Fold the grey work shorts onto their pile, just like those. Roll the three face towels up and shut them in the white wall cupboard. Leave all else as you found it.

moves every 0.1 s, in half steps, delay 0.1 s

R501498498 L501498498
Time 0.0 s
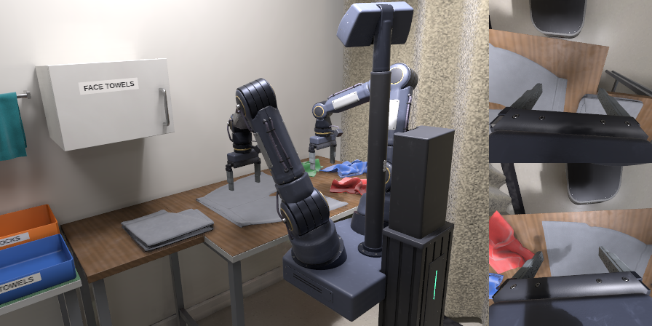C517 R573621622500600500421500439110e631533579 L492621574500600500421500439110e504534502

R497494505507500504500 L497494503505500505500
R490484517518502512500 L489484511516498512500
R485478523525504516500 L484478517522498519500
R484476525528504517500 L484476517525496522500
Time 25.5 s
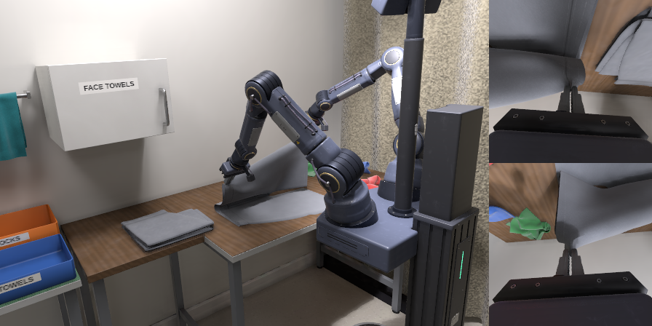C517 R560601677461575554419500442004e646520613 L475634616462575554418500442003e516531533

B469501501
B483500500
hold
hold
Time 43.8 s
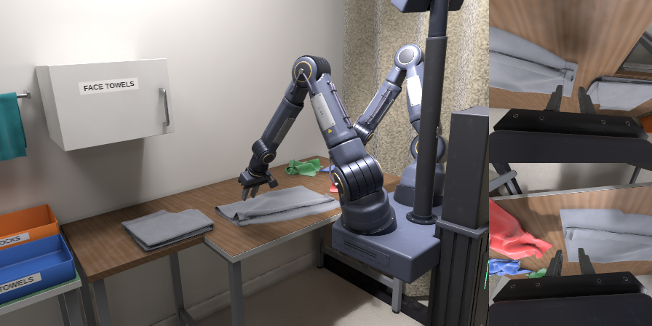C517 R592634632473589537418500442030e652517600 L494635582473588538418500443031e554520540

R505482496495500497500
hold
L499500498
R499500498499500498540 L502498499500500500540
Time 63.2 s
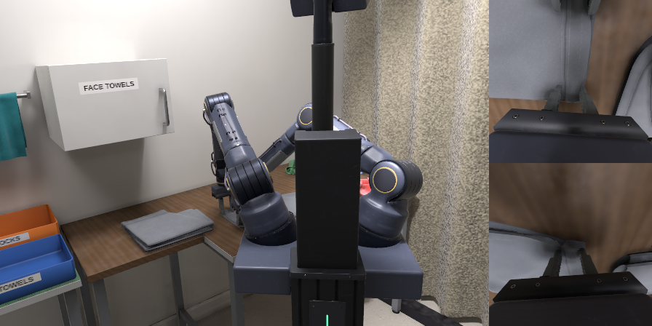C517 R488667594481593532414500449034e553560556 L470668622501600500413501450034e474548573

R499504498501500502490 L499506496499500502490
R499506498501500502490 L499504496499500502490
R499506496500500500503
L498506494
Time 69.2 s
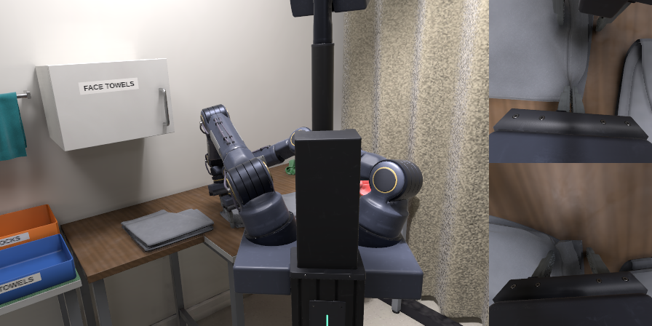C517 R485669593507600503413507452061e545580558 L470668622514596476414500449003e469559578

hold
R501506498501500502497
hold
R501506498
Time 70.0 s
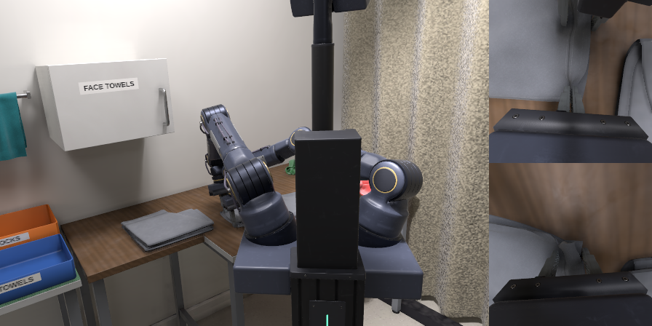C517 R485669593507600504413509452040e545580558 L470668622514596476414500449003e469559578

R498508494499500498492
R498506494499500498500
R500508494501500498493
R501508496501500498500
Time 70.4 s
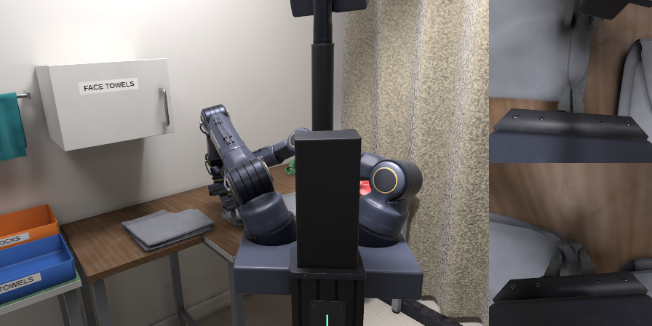C517 R485669593510599505413511452027e544581556 L470668622514596476414500449003e469558578

R501506496501500498490
R501506496501500498490
R501508496501500498491
R501508496499500498491
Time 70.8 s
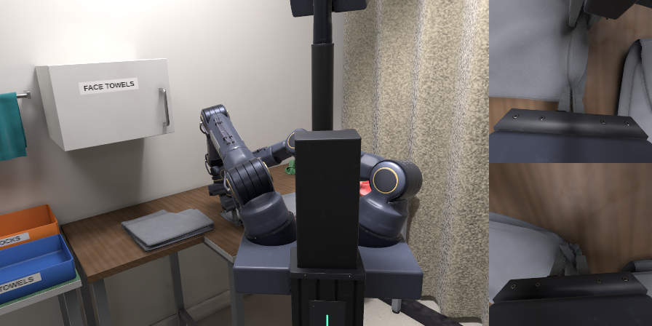C517 R485669593512599507413514452018e542581555 L470668622514596476414500449003e469559578

R503508495500498500491
hold
R503508497498500501492
R501508496498500501494
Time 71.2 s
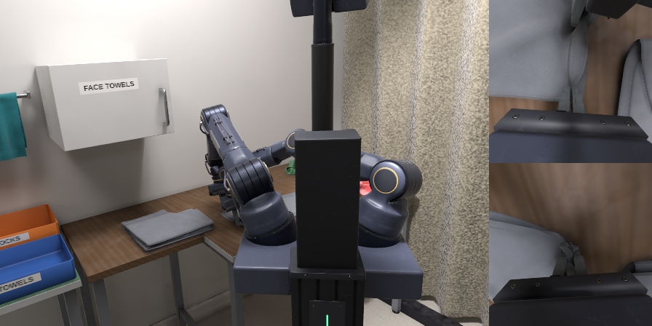C517 R485668593513599507414515452011e542581555 L470668622514596476414500449003e469559578

R500508494498500501495
hold
R500506494
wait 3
R501508496
hold
hold
R506484498499498513500 L508482498502500501500
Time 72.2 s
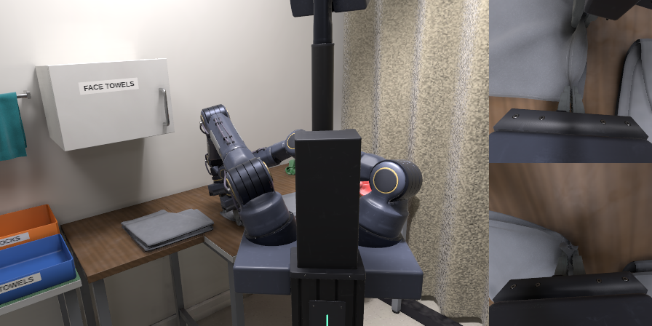C517 R485668593513599507413515452007e542581555 L470667622514596476414500449003e469558578

R511460501498496523500 L513458501505500505500
R518442505499496527500 L520442505508502506500
R521438507500496525500 L521440507506502507500
R519440507499498519500 L521442507503500510500
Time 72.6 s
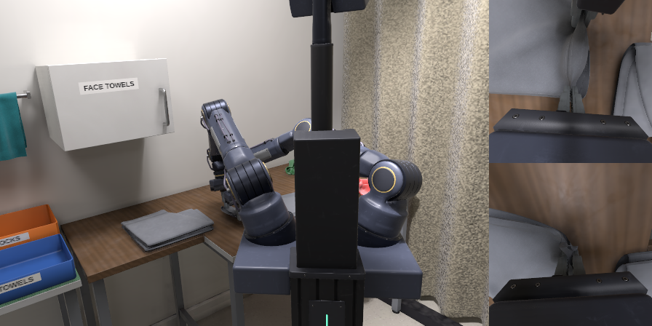C517 R487660594499600506413502450007e555568561 L472659623511597480413499450003e473550574

R521440509500500516500 L521442509501500512500
R523442510502500514500 L524444512499500513500
R526440512502500516500 L526444514499500513500
R526442514500500516500 L526444512497500513500
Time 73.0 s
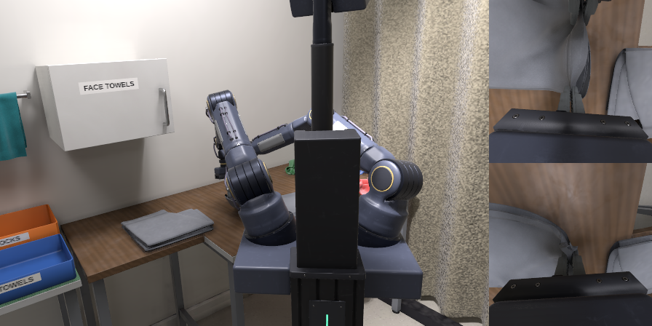C517 R492649596487599507414493449007e566558563 L477648625503598480414493450003e479544572

R528442513500502515500 L528444511497500513500
R528446513498502515500 L528446513495500514500
R528446513498500515500e560484508 L526448514496502516500
R531448514498500515500 L529450515496502516500
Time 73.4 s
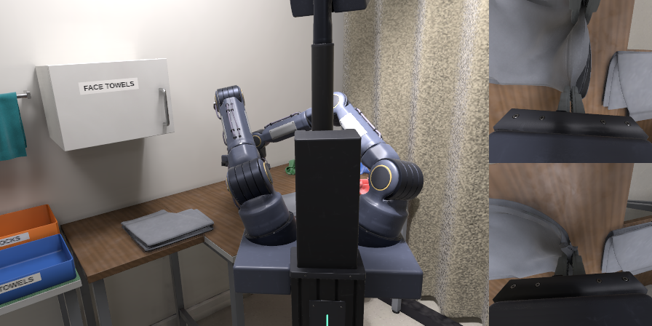C517 R497637600476597507415483450007e578552563 L482637628494597478415483450003e486542572

R531450514498500515500 L531452514497500513500
R519468507 L521468507498500509500
R507488502499500504500
hold
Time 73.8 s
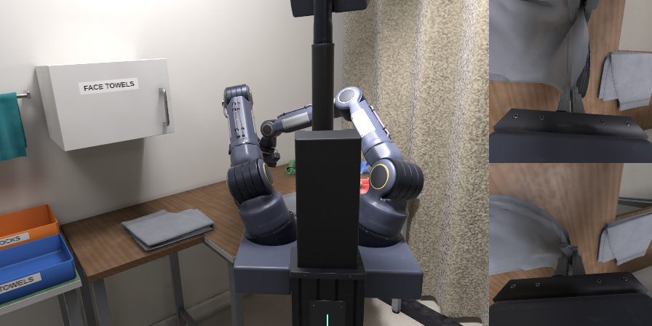C517 R502629602469595506417476450007e586550564 L487629631486596476416476451003e491541573

hold
hold
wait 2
B502498500
B507492500
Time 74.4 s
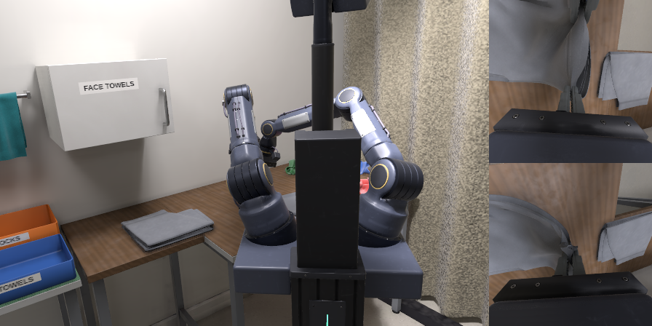C517 R502630603469595505417475451007e586550564 L487629631486596476416476451003e491541573

B514482500
B521472501
B528463501
B533456501
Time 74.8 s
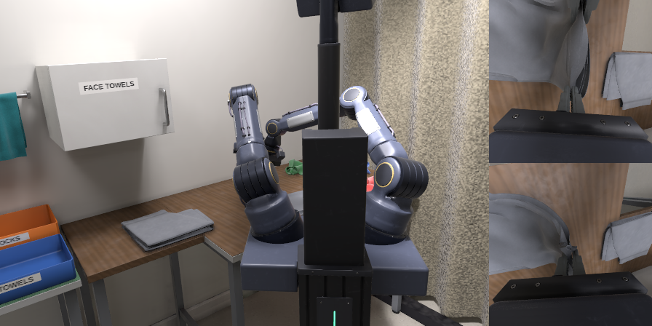C517 R511630608469595505417475451007e598550571 L496629636486596476416476451003e503542579

B537451501
B541447501
B541446500
B542445501
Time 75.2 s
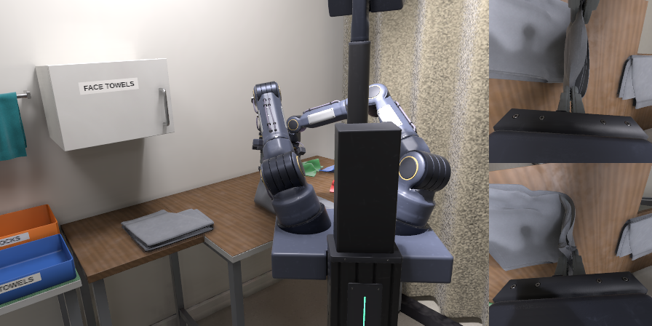C517 R533630620468595505417475450007e620550584 L518629649486596476416476451003e525541592

B540447501
B537451500
B532457500
B527465501
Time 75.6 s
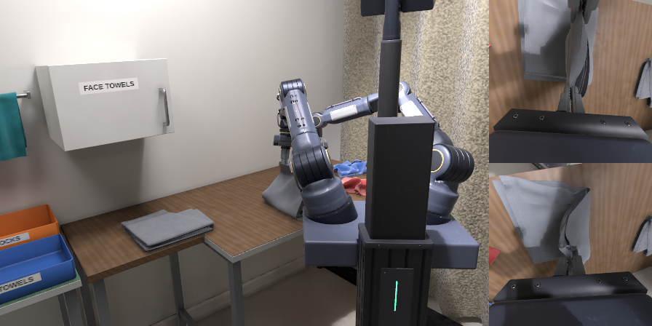C517 R556630634468595505417475450007e643550597 L541629662486596476416476451003e548541605

B521474501
B514482500
B506491500
hold
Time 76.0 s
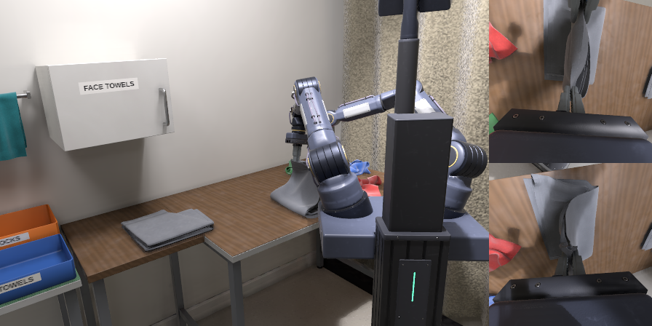C517 R567630640468595505417475450007e652550602 L552629668486596476416475451003e557541610

hold
R499498498
hold
R504498499
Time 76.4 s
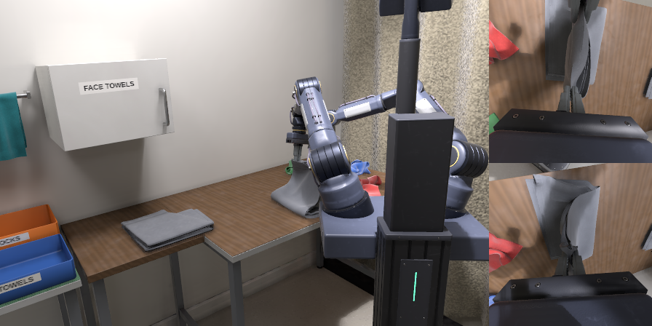C517 R567629640469595505417475450007e652550602 L552629668486596476416476451003e556541610

hold
hold
hold
R511514503498500507500 L509516504498500507500
R519532509495502514500 L519534509495502514500
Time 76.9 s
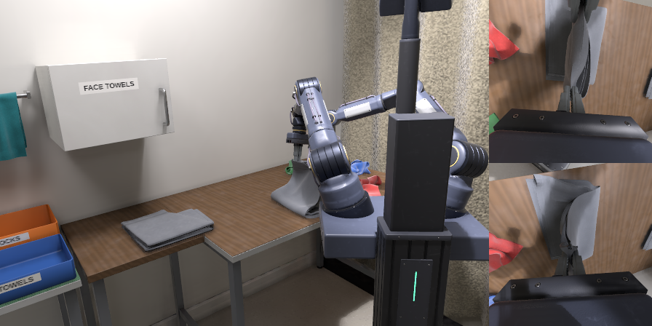C517 R567630640467594505417474450007e653550602 L552630668485596475417474451003e557542611

R526542514494502516500 L524544512495502518500
R524540512495502518500 L522544511495502518500
R522540511495502518500 L517542508494502516500
R522540511495502518500 L519542507494502516500
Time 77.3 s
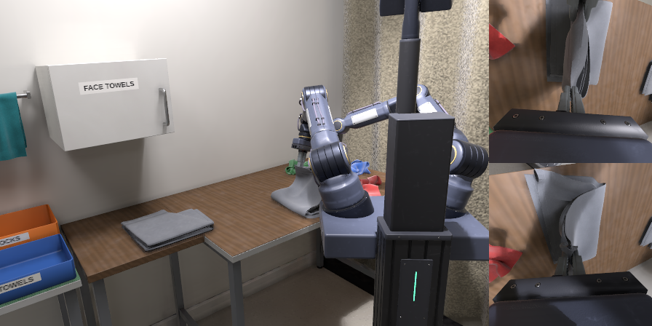C517 R572639643456590501420462453007e661557607 L556640671473592471420462454003e565552617

R521542509494502516500 L519544507494502516500
R521544509493502514500 L517546508496502516500
R519542507495502514500 L514544507497502513500
R519542507497502513500 L514542507497502513500
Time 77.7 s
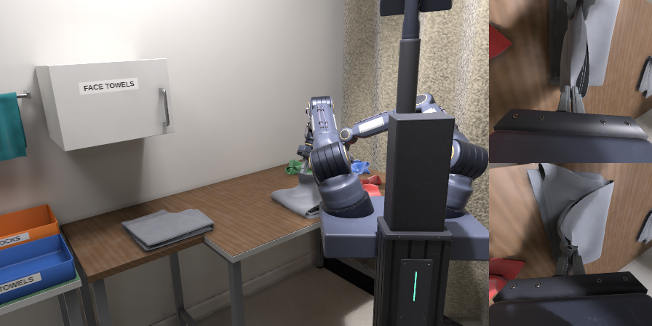C517 R576649646447585498424452456007e669567610 L559649673464588468424452456003e572563621

R519546507495502514500 L514544505495502514500
R519546507495500514500 L514546505497502513500
R517546508495500512500 L511546503497502513500
R514542507497502511500 L509540504497502513500
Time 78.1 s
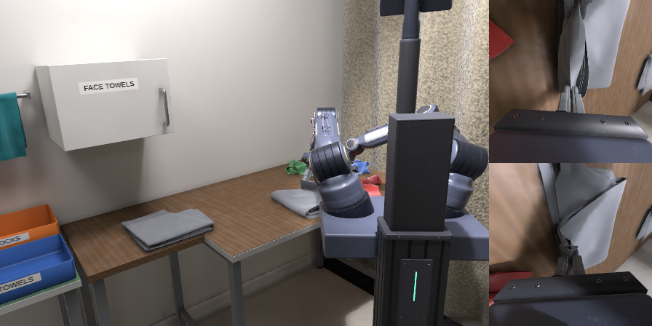C517 R579658648440580496429444458007e675578612 L562658675455583466428444458003e578575624

R509528502 L506526500
hold
R501498496 L499498498
hold
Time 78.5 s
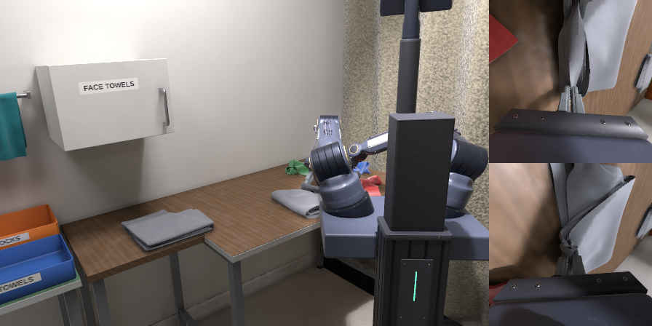C517 R580662648438578496430442459007e677582612 L563662675452581466430441459003e579580625

hold
hold
R499498498
R499498498499500502523 L497498497501500502527
hold
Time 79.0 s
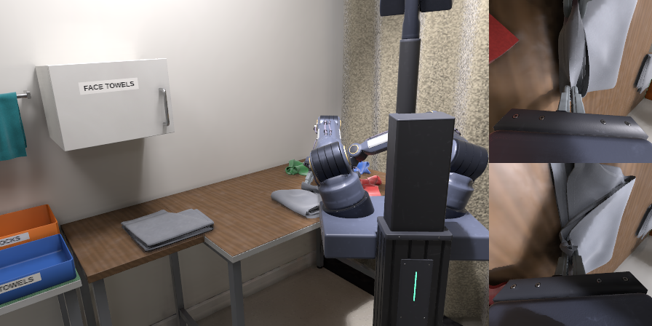C517 R580662648437578496430441459007e677582612 L563662675452581466430441459003e579581625

R499500498 L498500499
hold
R507500502501500496500 L506502500505502496500
R519504509507500488500e494488500 L519504507512504491500
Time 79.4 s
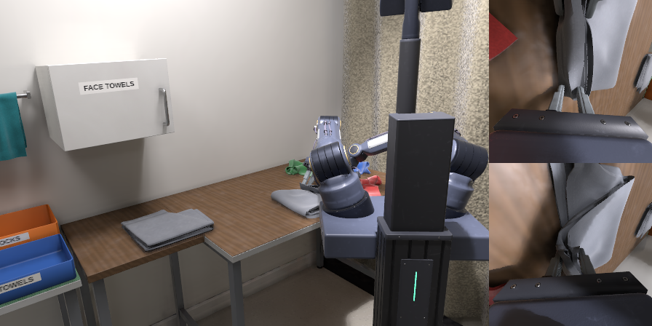C517 R581662648438578495430441459030e677582613 L563663675452581467430442459030e579580625

R528506513511500480500 L528506513519506485500
R529506515513500478500 L531504514520506482500
R527502515512498476500 L528500513519504480500
R526500514510498475500 L528498513519504480500
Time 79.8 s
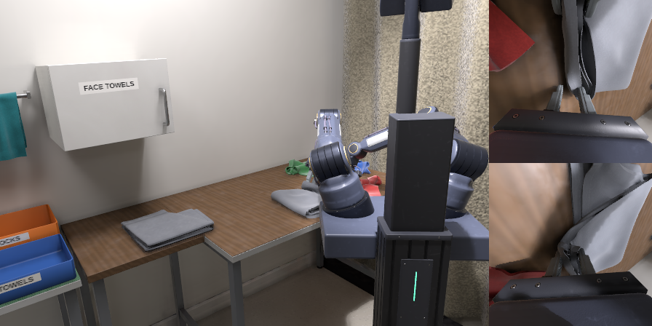C517 R586664652450586502423456455030e673575612 L569664678461590479422456455030e579572623

R524496512508498477500 L524496512520504482500
R519494509508500477500 L519494509518502483500
R514490505509500479500 L514490505516502483500
R506486500508500483500 L506486500513502486500
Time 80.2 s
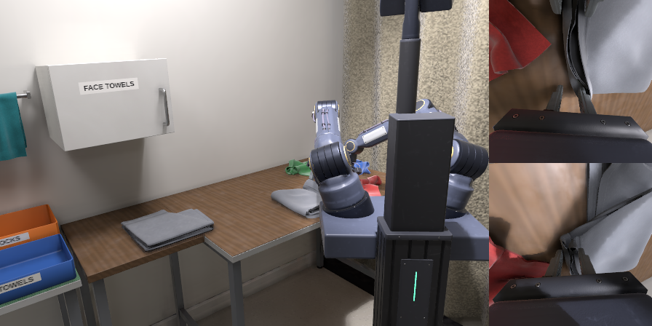C517 R590663654464593507417472452030e666568611 L573663681473596492417473452030e576563621

R504480499505498486500 L502478499509502489500
R501474498503498489500 L502474499508500492500
R499468498505500488500 L499468498508500492500
R499464496505500486500 L499462496508500490500
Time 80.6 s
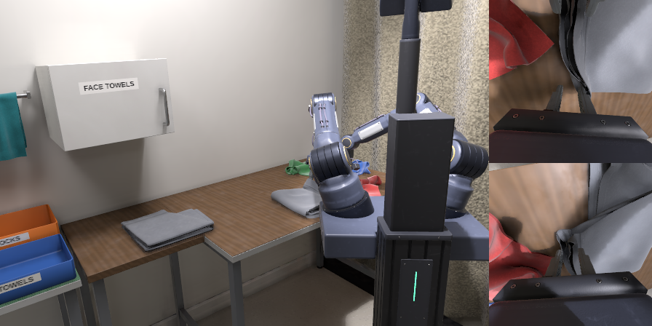C517 R591658654473596510415481450030e662562608 L573658681479598499415482451030e572556618

R494456493505500486500 L495456495509500489500
R490452492505500488500 L492454494509500489500
R482452480503500489500 L479452485506502492500
R468452459499500488500 L456452475504502493500
